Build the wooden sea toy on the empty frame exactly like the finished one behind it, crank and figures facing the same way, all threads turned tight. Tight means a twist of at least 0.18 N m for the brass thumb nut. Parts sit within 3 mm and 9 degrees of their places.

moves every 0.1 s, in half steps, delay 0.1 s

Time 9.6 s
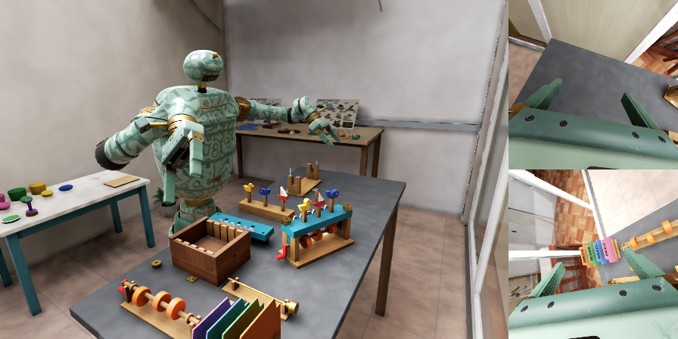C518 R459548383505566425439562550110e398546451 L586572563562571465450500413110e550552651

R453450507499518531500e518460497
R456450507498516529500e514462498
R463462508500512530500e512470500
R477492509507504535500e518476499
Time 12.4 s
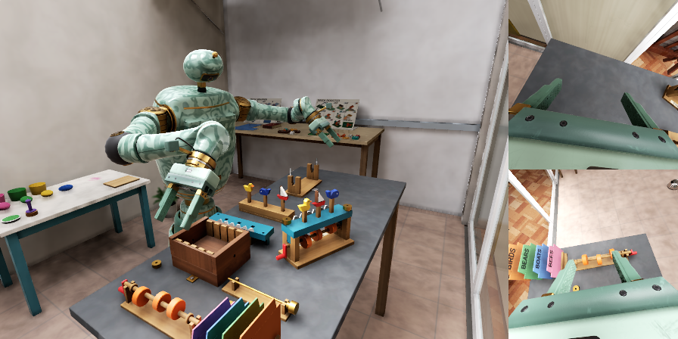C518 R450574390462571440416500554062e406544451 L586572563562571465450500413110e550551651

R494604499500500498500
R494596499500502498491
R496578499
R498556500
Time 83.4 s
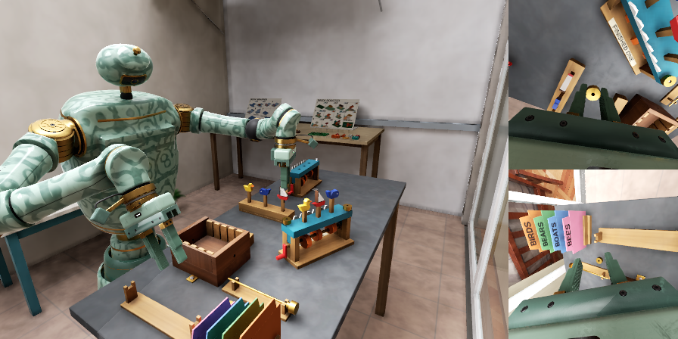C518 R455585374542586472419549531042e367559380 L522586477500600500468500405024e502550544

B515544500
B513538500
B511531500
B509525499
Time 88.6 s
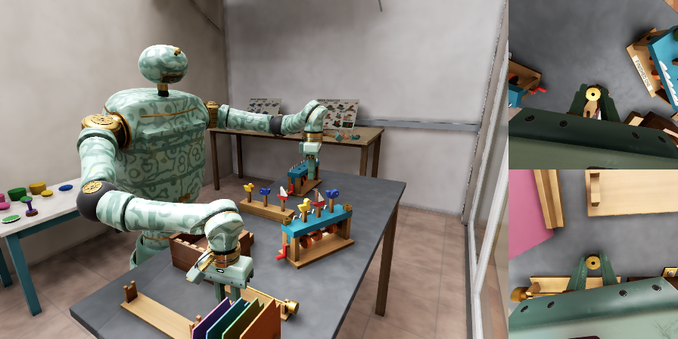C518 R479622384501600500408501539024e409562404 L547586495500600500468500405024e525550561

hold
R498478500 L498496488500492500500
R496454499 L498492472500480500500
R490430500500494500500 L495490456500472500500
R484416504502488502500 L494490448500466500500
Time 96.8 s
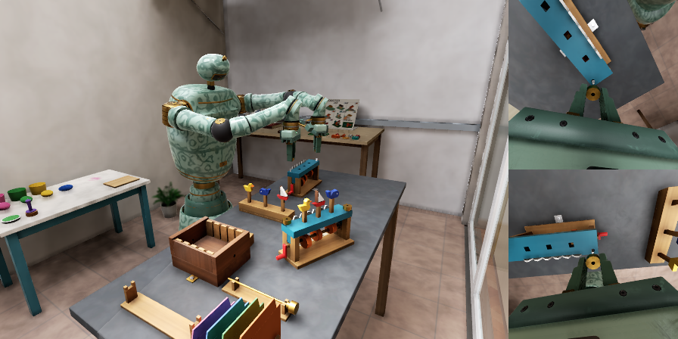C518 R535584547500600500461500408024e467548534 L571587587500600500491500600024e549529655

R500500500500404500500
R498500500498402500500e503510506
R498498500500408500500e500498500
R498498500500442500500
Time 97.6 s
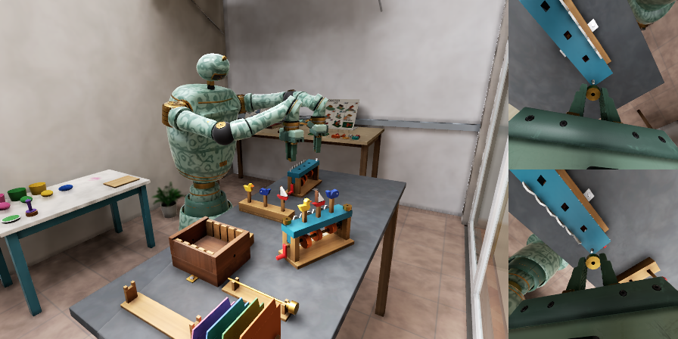C518 R535584547500600500546500411024e467551536 L571587587500600500491500600024e549529655

R498512502502516500500 L498510500500484500500
R498518502502520500500 L498514500502480500500
R498518502502522500500 L498514500502480500500
R496518503500522500500 L498514502502478500500
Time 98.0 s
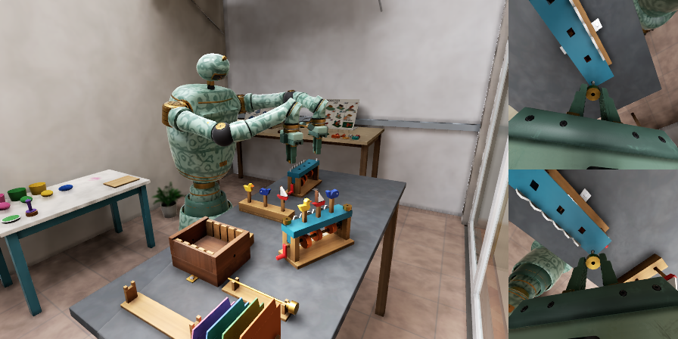C518 R535587548500600501536501407024e467552536 L571589587500600501481499598024e549529655

R496518503500522500500 L498514502500478498500
R498516502502518500500 L498512500500480498500
R498512502502516500500 L500510500500484500500
R498506500 L500506500
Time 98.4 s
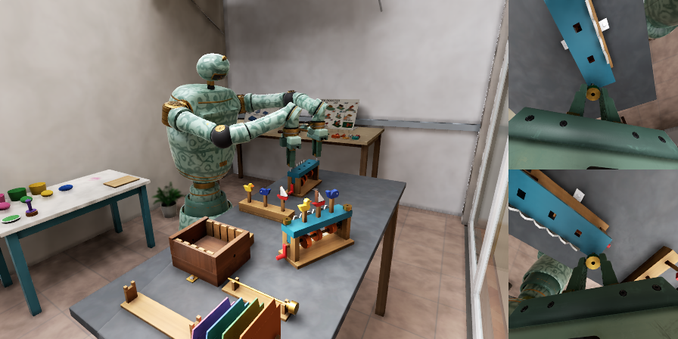C518 R535590548500600502523502403024e466554536 L571592587501600501468499595024e549530655

R498502500
hold
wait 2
R500504500 L498502502
R500508502 L498508502500498500500
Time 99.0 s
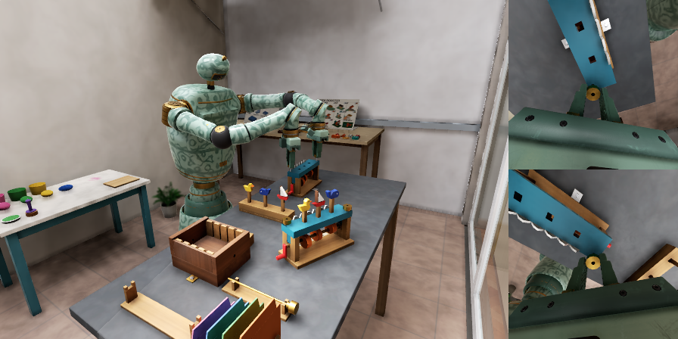C518 R535591548500600502519502402024e466555535 L571593587500600501464499593024e549530654

R498510502 L498512500
R498510502 L500510500
R498510500 L500510500
R500508500 L498508502
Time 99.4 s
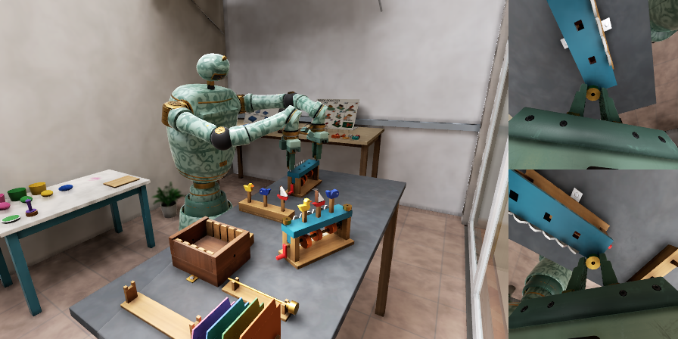C518 R535594548500600502520502402024e465556536 L571595587500600501464499593023e549532654

hold
R498498500 L498498500
R500498500 L500498500
hold
L500498502
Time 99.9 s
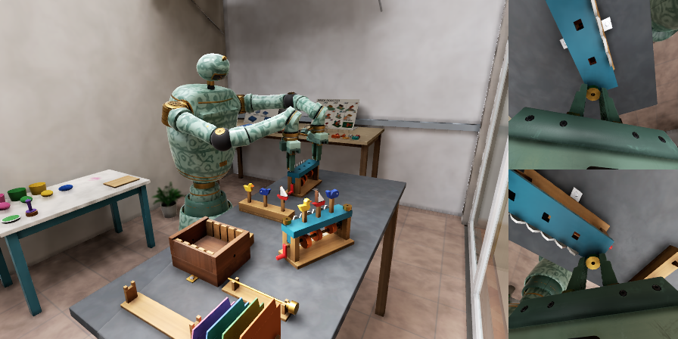C518 R535595548500600502520502402023e465557536 L571596587500600501464499593023e549532654

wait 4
L500500502
hold
hold
R500500500500546500500 L500502502500546500500
R500500500500590500500 L500502502500590500500
R500500500500612502500 L500502502500612500500
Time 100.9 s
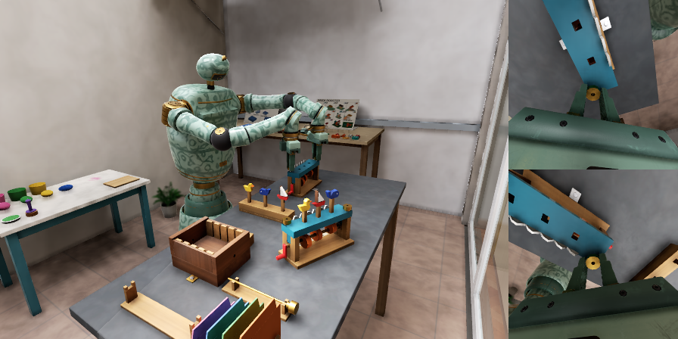C518 R535595548500600502509502400023e465556536 L571596587500600501474499597023e549533654

R500502500500614502500 L500504502500614500500
R500502500500612502500 L500504500500614500500
R498502500500612502500 L500504500500614500500
R498502500500612502500 L500504500500614500500
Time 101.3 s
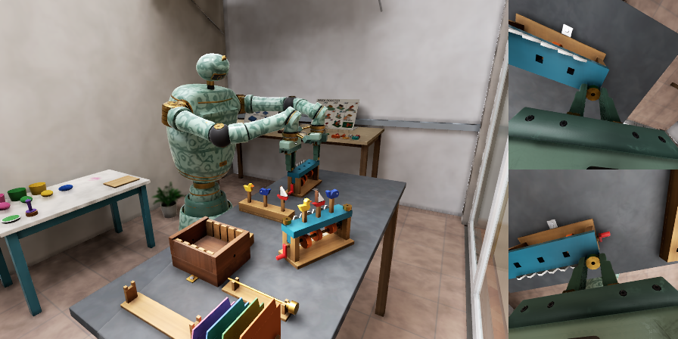C518 R535595548501600502434502425023e465552533 L571596587501600501551498586023e549538655

R498502500501614504500 L498504500500614500500
R498502500501612504500 L498504500500614502500
R498502500501612504500 L498504500500614502500
R498502500500612502500 L498504498500614502500
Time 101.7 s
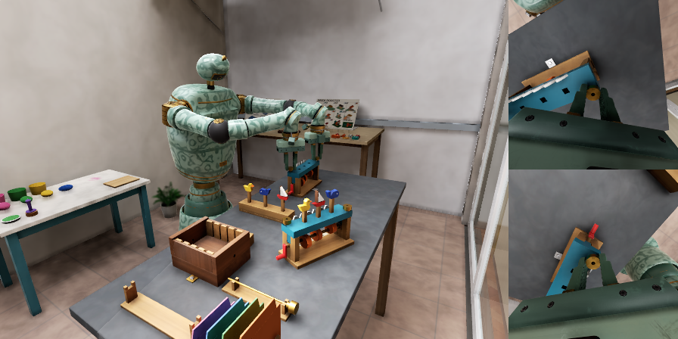C518 R535595548501600502400501496023e464547532 L571596587501600501597499522023e549542655

R498502500501612504500 L498504498500614502500
R498504500501612504500 L496504499500614502500e496516501
R498504500500614502500 L496504499498614502500
R498504498500612502500 L496504499500614502500
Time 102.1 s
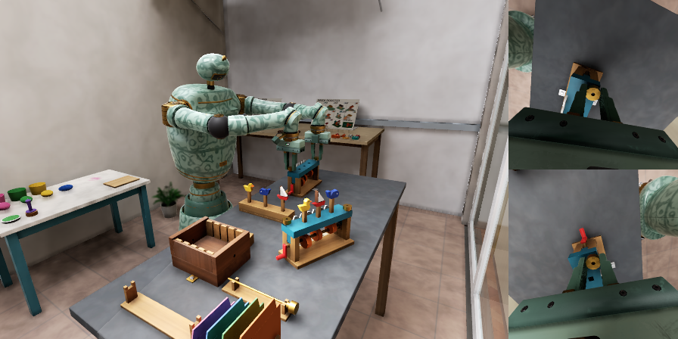C518 R535594548501600502422500562023e464543531 L572596587501600502588500453023e549546654

R498504498501612504500 L494504499500614502500
R498504498501612504500 L494504501500614502500
R498504498500612502500 L494504501500614502500
R498504498500614502500 L494504501500616502500
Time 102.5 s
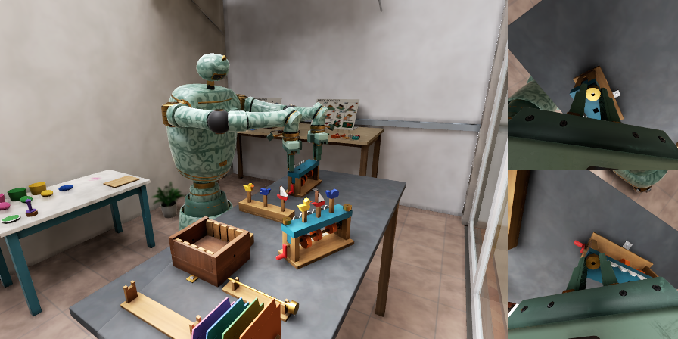C518 R535594548501600502491498600023e464538531 L572596587501600502528501404023e548549654

R498504498500614502500 L494504501500616502500
R497504496498612502500 L494504501501616504500
R497504496498612502500 L494504503501614504500
R495504497498614502500 L494504503500614502500
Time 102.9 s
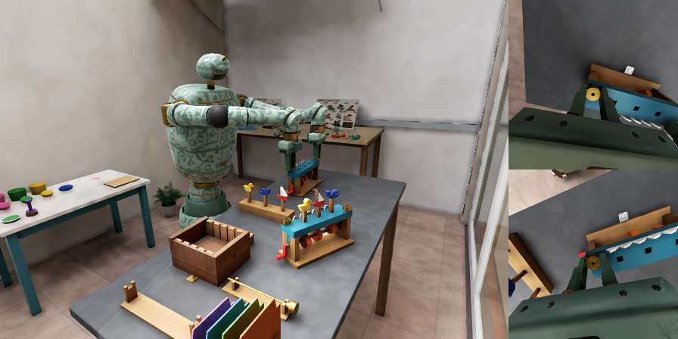C518 R535594548501600502573498568023e465533531 L572596587501600501440502420023e547553653

R495504497498614502500 L494504503500614502500
R495504497499614504500 L494504503500616502500
R495504497499604504511 L494506503500608502511
R495504497498568502500 L495506505500570502500
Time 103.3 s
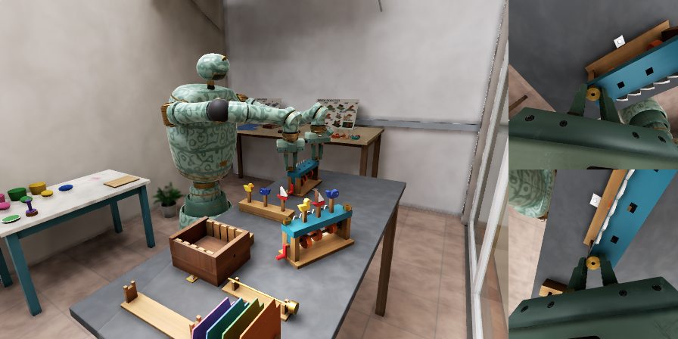C518 R535594548501600502600499493023e465528532 L572596587501600501401501488023e545556651

hold
L498498500500504500500
R498498500500492500500 L500498500500492500500
R500498500500454500500 L500496500500456500500
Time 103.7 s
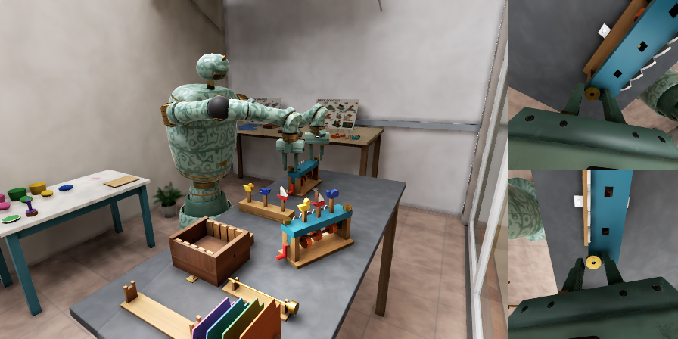C518 R535595548501600502593500464034e465526533 L571597587500600501402500518034e545558651

R500498502500414500500 L500496500502414500500
R500498502500392500500 L498496500502392500500
R498498500502386500500e497520494 L498498500500386500500
R500498500502386498500 L498500500500386500500
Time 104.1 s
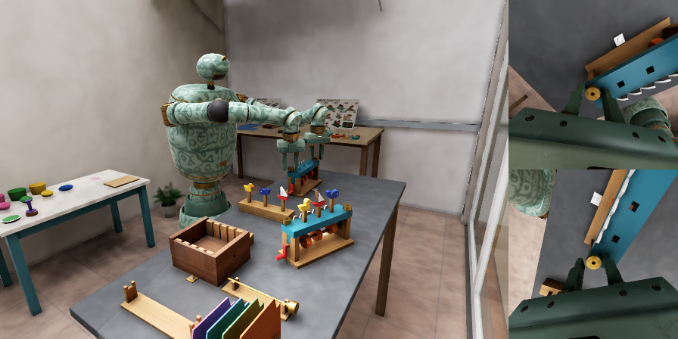C518 R535595548500600501599500514034e465530532 L571597587500600502405501469034e545555652

R500498502502388498500 L500498500500386500500
R500498502500388498500 L500498500502388498500
R498500502500386500500 L498498502502388498500
R498500502500386498500 L498498502500386500500
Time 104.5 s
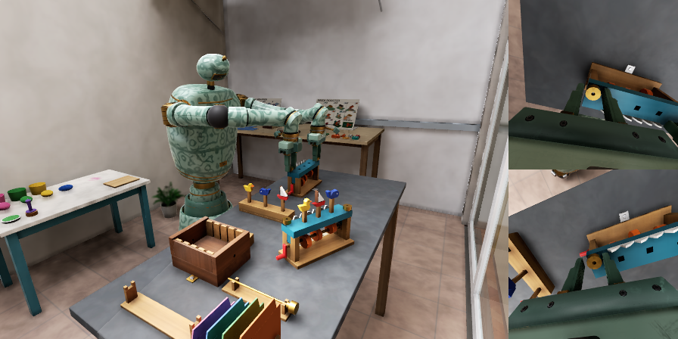C518 R535595548501600502558498581034e464534531 L571597587501600502457502410034e547552653

R500500502500388498500 L500498500500386500500
R500500500500388498500 L500498500500388500500
R500498500500386500500 L498500500500388500500
R498498500500386498500 L498498502500386500500
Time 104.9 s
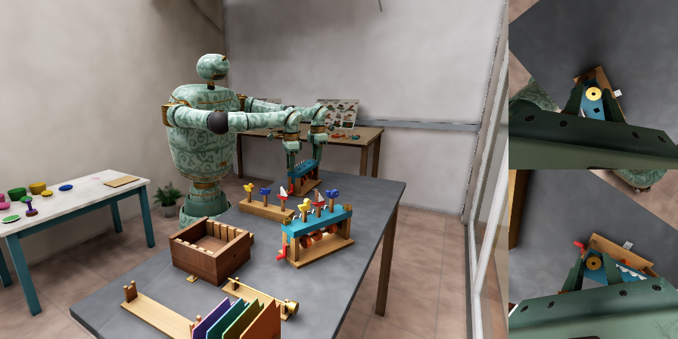C518 R535595548501600502481498598034e464540531 L571597587500600502536501407034e548549654

R498498502500388498500 L498498500502388500500
R498500500500388498500 L500498500502388500500
R500500502500388498500 L500500500500388500500
R500500502500388498500 L500498502500388498500
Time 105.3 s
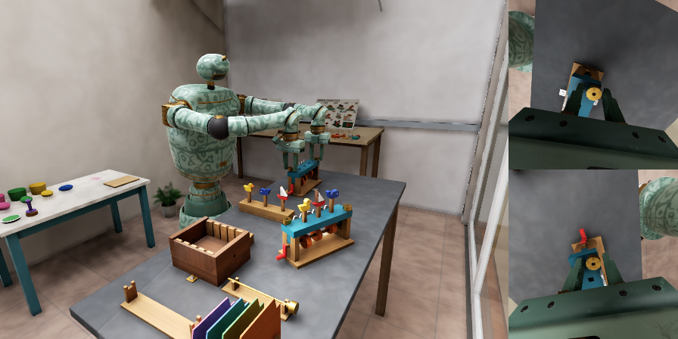C518 R535595548500600502421499562034e464545531 L571597587500600502588501453034e549545654

R500498502500386498500 L498498502500386498500
R498498502500388498500 L498498500500386500500
R500498502500388498500 L498498500500388500500
R500498502500386498500 L500498500500388500500
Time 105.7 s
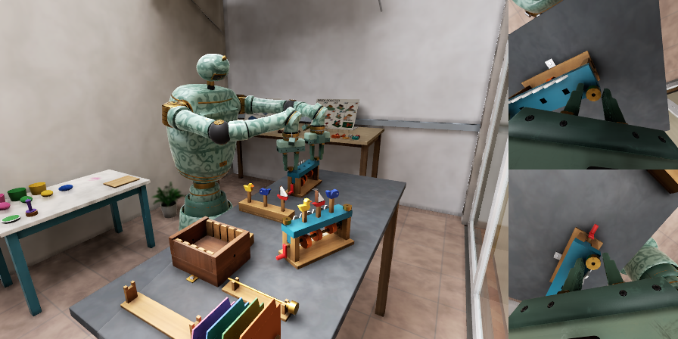C518 R535595548501600502403501476034e464550532 L571597587501600502591499541034e549541655

R498500500500386498500 L498498500500388500500
R498500500498388498500 L498498500500386500500
R500498500498388498500 L500498500500388500500e498472500
R500498502500388498500 L500498500500388498500
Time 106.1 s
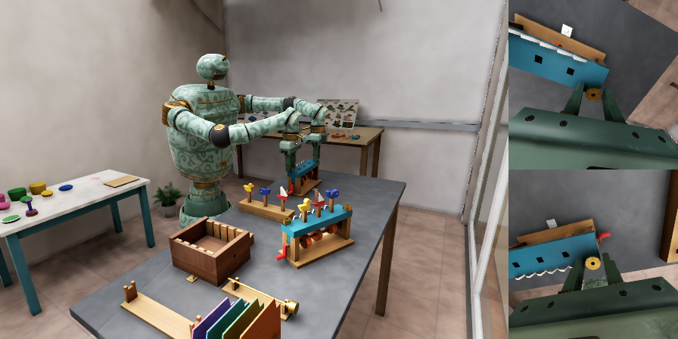C518 R535595548501600502443502418034e465554534 L571597587500600502543498590034e549537655

R498498500500394500500 L500498502500394498500
R498500500500432500500 L498498500500432500500
R500500502500474500500 L498498500500474500500
hold
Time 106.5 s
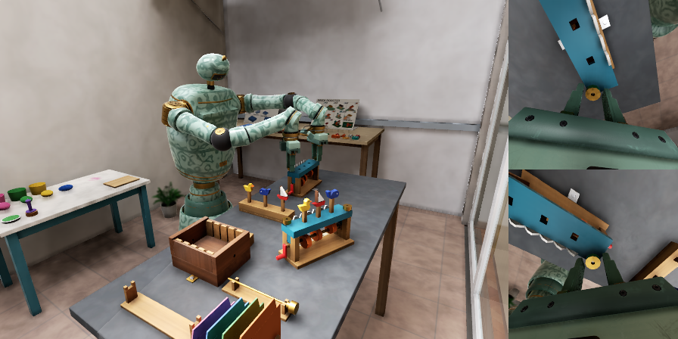C518 R535595548500600502518502402034e465557536 L571597587501600502466499594034e549532654

R498498500500500500480 L498498500500500500480
L500498500
hold
hold
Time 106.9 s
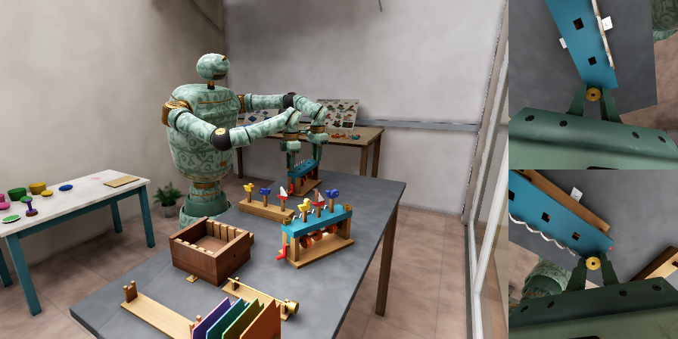C518 R535595548500600502520502402025e465557536 L571597587500600502463498593025e549532654

hold
hold
R498498500500546500500 L498498502500546500500
R498498500500592500500 L498498502500590500500
R498498500500612500500 L498498502500612502500
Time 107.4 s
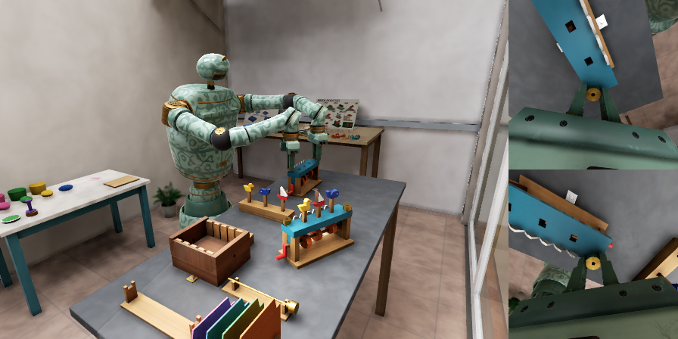C518 R535595548500600502509502400025e465557536 L571597587501600502474498596025e549533654

R498498500500612502500 L498498500500612502500
R498498500500612502500 L498498500500612502500
R498500500500614502500 L498498500498614500500
R498500500500614502500 L498500500498614502500
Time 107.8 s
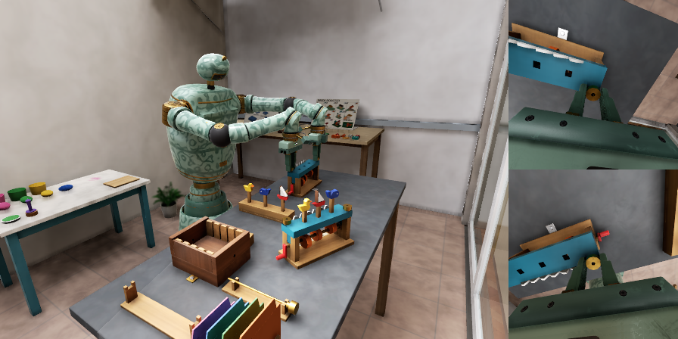C518 R535595548501600502427502432025e465552533 L571597587501600502560498580025e549538655

R498500500500614502500 L498500500500614502500
R498500500500612502500 L498500500500612500500
R498500500500612502500 L498500500498612500500
R498500500500612502500 L498500500500612502500
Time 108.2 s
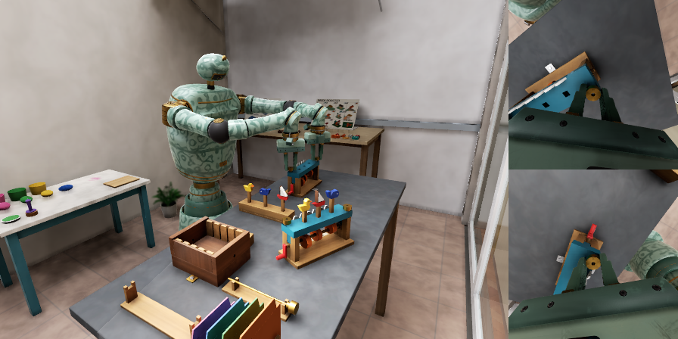C518 R535595548501600502400501506025e464548532 L571597587501600502599499512025e549542655

R498500500501612504500 L496500501500614502500e497512496
R498500500501612504500 L496500499500614502500
R498500500498614502500 L496500501500614502500
R498500500498614502500 L496500501500612502500
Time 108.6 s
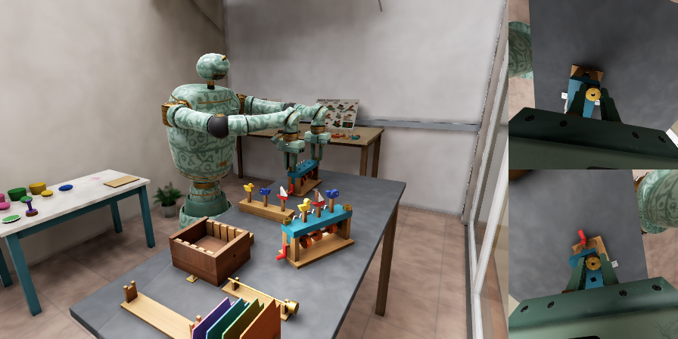C518 R535595548501600502436499577025e464543531 L572597587501600502577500436025e549546654

R498500500500612502500 L496500501500612502500
R498500498500612502500 L494500501500612502500
R498500498500614502500 L494500501500614502500
R498500498500614502500 L494500501500614502500
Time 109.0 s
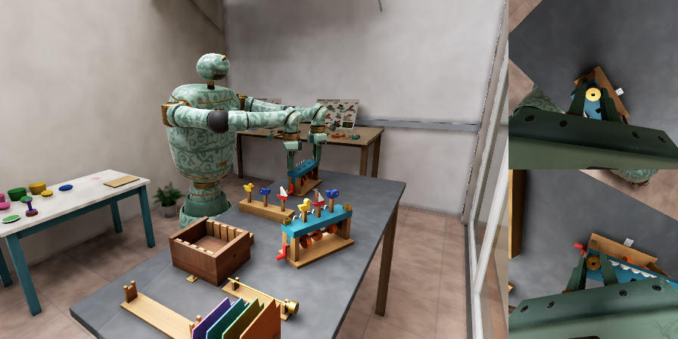C518 R535595548500600502511498599025e464538531 L572597587501600501507501400025e548549654

R498500498498612500500 L494500501500614502500
R497500496498612502500 L494500501500614502500
R497502496498612502500 L494500503500614502500
R497502496498614502500 L494500503500614502500
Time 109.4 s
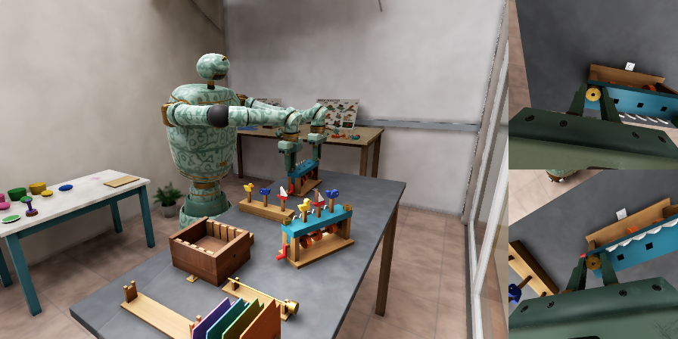C518 R535595548500600502573498568025e465533531 L572597587501600501440502420025e547553653

R497502496498614500500 L494500503500612502500
R497502494498612502500 L494500503500612502500
R495502495496604503510 L494500503500606502510
R495502495496568503509 L496500503502568502509
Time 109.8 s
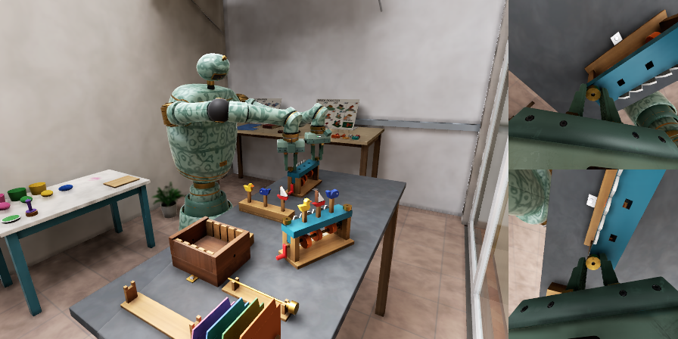C518 R535595549501600503599500484025e465528532 L572597587501600501400501498025e545557652

L496500503502526502500
R500498500500504500500
R500498502500492500500 L498498502500492500500
R500498502500454500500 L500498502500454500500
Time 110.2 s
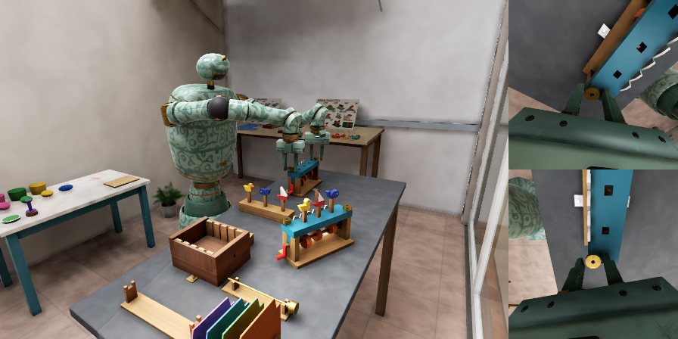C518 R535595548500600502593500464034e465526533 L571597587500600502402500519034e544558651

R498498502500414498500 L500498500500414500500
R500498500502392498500 L498500498500392500500
R498498502502386498500e499520494 L498498500500386498500
R500498502500388498500 L500498502502388498500
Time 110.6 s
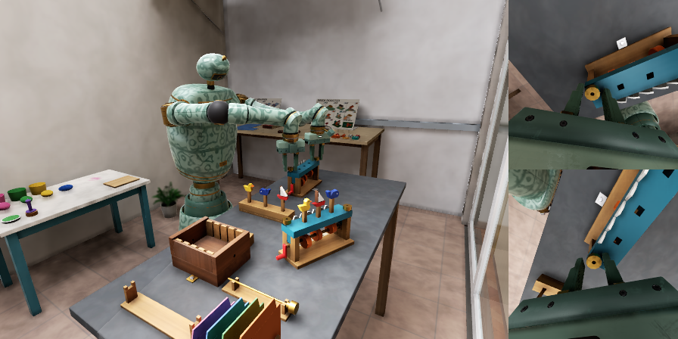C518 R535595548500600502597499524034e465530532 L571597587500600501409501459034e545556652

R500498502500386498500 L500498502502386500500
R500498500500386500500 L498498500500386500500
R498500500500386500500 L498498500500386500500
R498500502500388498500 L498498500500388500500
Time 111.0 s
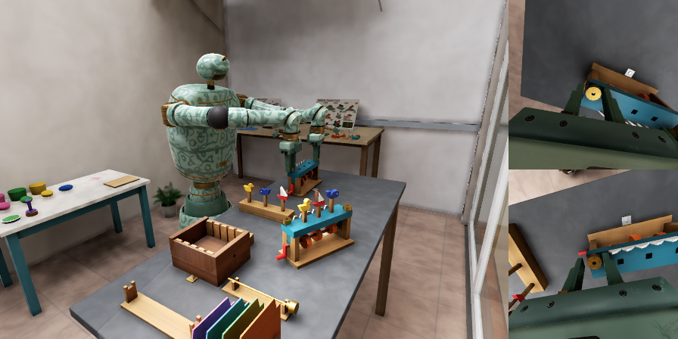C518 R535595548500600502549498587034e465535531 L571597587501600502467502406034e547552653

R498498502500388498500 L500498500500388500500
R500498500500388498500 L500498500502388500500
R500500502500388500500 L500498502502388500500
R500500502500386500500 L498498500500386498500
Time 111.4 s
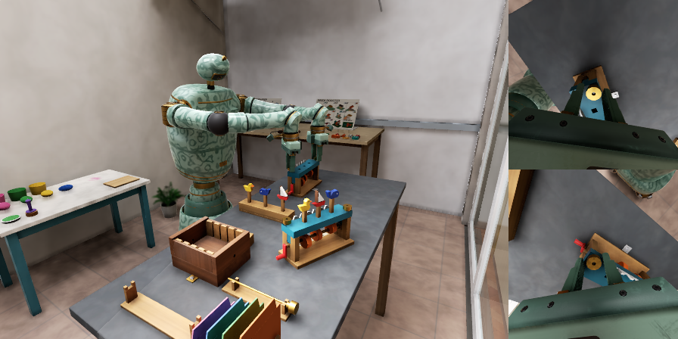C518 R535595548501600502481498598034e464540531 L571597587500600502536501407034e548549654

R498498502500388498500 L498498500500386498500
R498498500500388498500 L498498500500386500500
R498498500500386498500 L500498500500388500500
R500500502500386498500 L500498502500388500500
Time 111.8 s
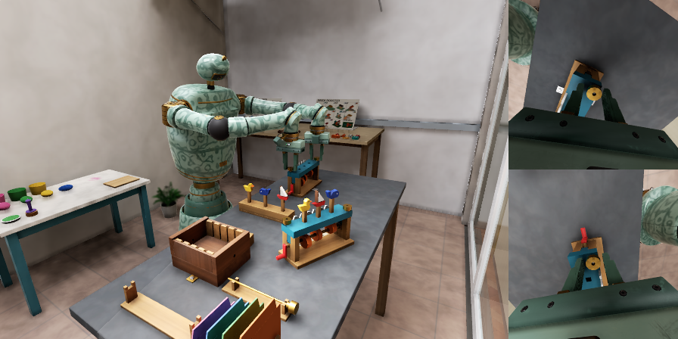C518 R535595548500600502411499545034e464545531 L571597587501600502596500472034e549545655

R500498502500388498500 L498498502500388500500
R500498502500388498500 L498498500500388500500
R500498500500388500500 L500498500500388500500
R498500500500388500500 L500498500500388500500
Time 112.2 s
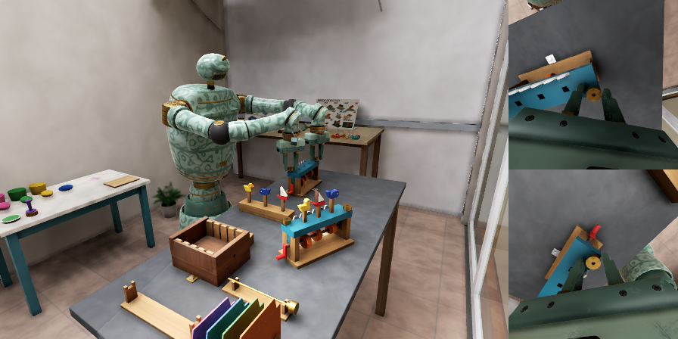C518 R535595548501600502403501476034e465550533 L571597587501600501591499541034e549541655

R498500500500388498500 L500498502500388500500
R500498502500388498500 L498498500500388500500
R500498502500388498500 L498498500500388500500
R500498502500388498500 L498498500500388500500e499472494
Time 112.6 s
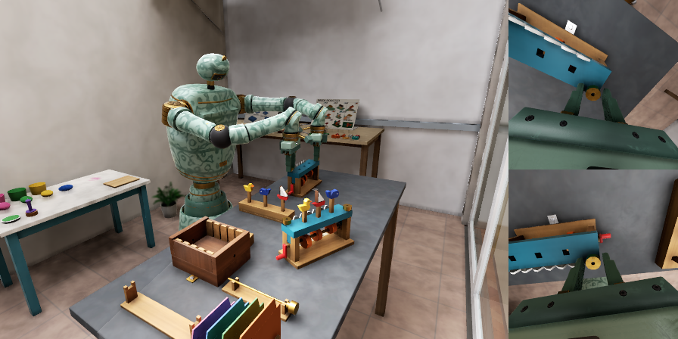C518 R535595548500600502460502408034e465554534 L571597587500600502524498597034e549537655

R498500500500394498500 L500498500500394498500
R498498500500432498500 L500498500500432498500
R498500500500474500500 L498498500500474500500
hold
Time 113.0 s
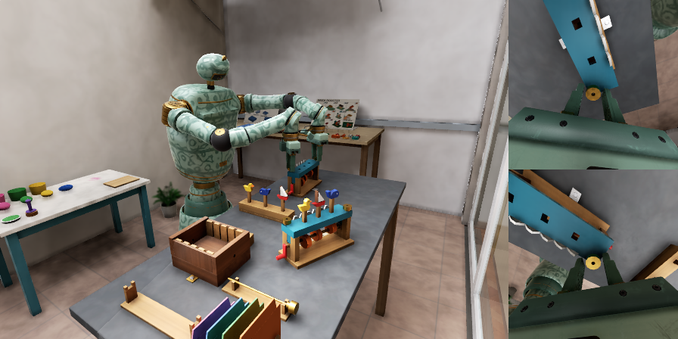C518 R535595548501600502519502402034e465557536 L571597587501600502464499593034e549533654

R500498502500500500481 L498498500500500500481
hold
hold
hold
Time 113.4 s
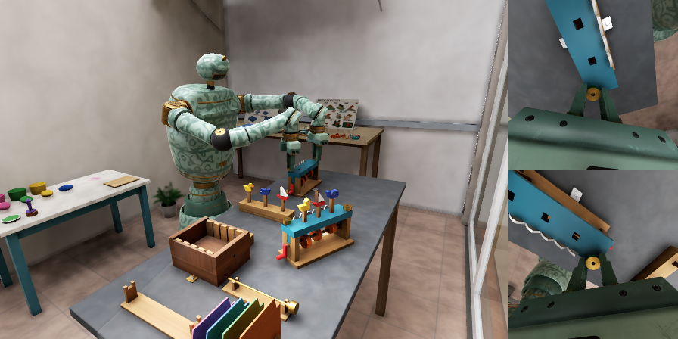C518 R535595548500600502520502402023e465557536 L571597587501600502464499593023e549532654

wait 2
R498498500500546500500 L498500502500546500500
R498498500500590500500 L498500502500590500500
R498498500500610502500 L498500502500610502500
R498500500500612502500 L498500502500614502500
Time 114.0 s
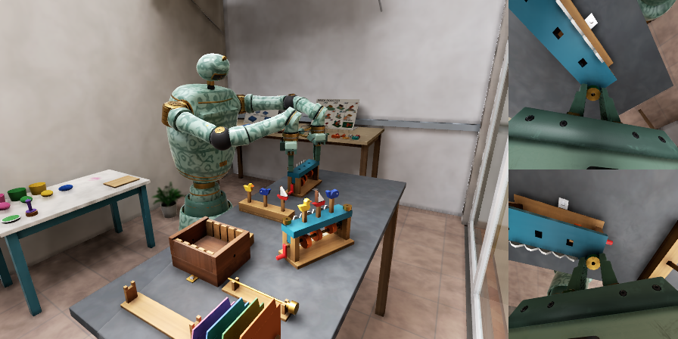C518 R535595548501600502479502402023e465556535 L571597587501600502503498600023e549534655

R498500500500614502500 L498500500500614502500
R498500500500614502500 L498500500500614502500
R498500500500614502500 L498500500500612502500
R498500500500614502500 L498500500500612502500
